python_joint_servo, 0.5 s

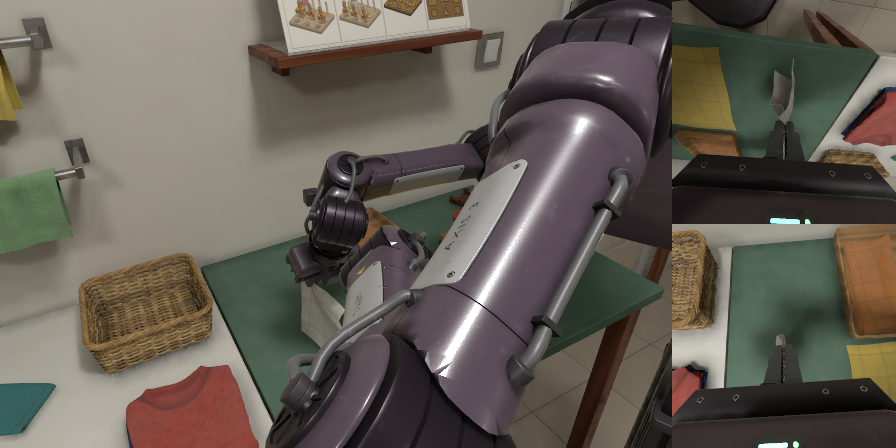R joints 38 -10 -61 68 -65 -95 -32, 477 105 130, 50 -22 -84, -41 -91 0, 2. L joints -4 74 -44 138 -28 -50 81, 307 180 129, 40 -17 -90, 40 91 0, 2. Torso joints 848. Base. Camera 17 622 648, 53 -68 -51, -80 -59 -4
right.servo_j([0.668, -0.177, -1.073, 1.190, -1.138, -1.650, -0.557])
right.gripper.move(0.002)
left.servo_j([-0.072, 1.284, -0.774, 2.413, -0.493, -0.865, 1.418])
left.gripper.move(0.002)
torso.move(0.848)
base.move(0.000, 0.000, 0.000)

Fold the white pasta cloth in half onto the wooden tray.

right.servo_j([0.669, -0.177, -1.075, 1.189, -1.137, -1.649, -0.557])
right.gripper.move(0.000)
left.servo_j([-0.071, 1.286, -0.772, 2.414, -0.495, -0.864, 1.420])
left.gripper.move(0.000)
